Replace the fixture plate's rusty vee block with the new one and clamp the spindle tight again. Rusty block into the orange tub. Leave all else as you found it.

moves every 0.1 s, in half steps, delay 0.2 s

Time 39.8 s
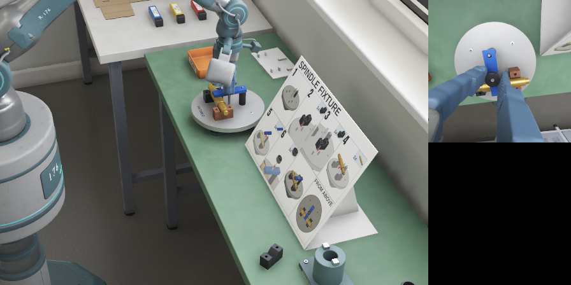C538 R511785670500600500486500401025e436667642

R497498497500508500508
R490498497500550500500
R485498500500594500500
R486496506498614499500
R487496509498618499500
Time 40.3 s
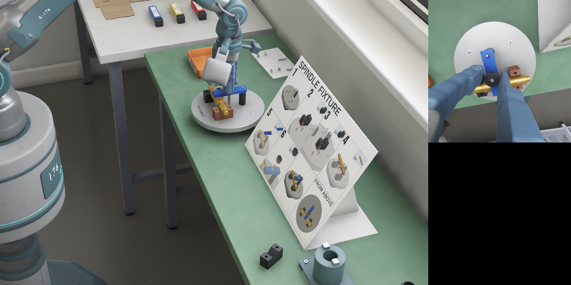C538 R510785670500600500461500408033e435666642

R490498512500618500500
R492498512500618500500
R496498513500616500500
R498496514500616500500
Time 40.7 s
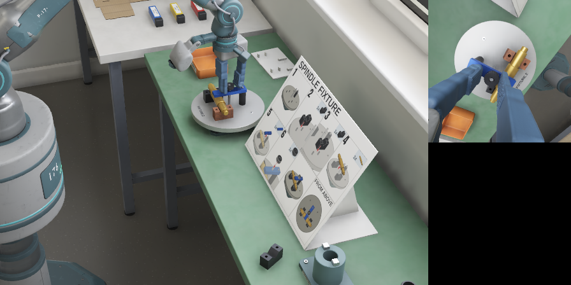C538 R508785672500600500404500473033e434666644

R503496511500616500500
R505496510501616498500
R508498509501618498500
R510496507502618499500
